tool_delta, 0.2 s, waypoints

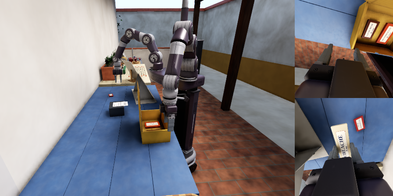R -301 421 1454, -2 100 1, -99 -2 -12, 40. L 102 417 641, 0 100 0, -12 0 99, 69. Base. Camera 1344, -1 39 92, 100 1 0

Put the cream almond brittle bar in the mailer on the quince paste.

R553475475501501500495 L500500500 B500500500
